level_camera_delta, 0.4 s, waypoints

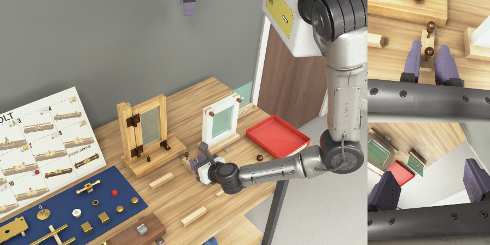R 12 540 1274, 0 100 0, -12 0 99, 94. L 45 925 861, -56 39 73, 80 0 61, 24. Camera 977, 0 65 76, 100 0 0

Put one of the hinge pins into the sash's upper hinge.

R500500500 L498507503500500500500
